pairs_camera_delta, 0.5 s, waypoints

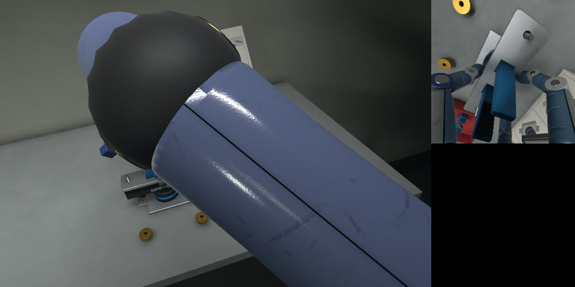R -128 59 608, 9 78 62, -29 -58 76, 48, tips 0 -40 147, 21 19 144, -21 19 144. Camera 492, -8 -78 -62

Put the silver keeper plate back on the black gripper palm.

position x=+1 y=+0 z=+0 grip=+8 thumb thumb_x=+0 thumb_y=-5 thumb_z=+0 index index_x=+4 index_y=+2 index_z=+1 middle middle_x=-4 middle_y=+2 middle_z=+0
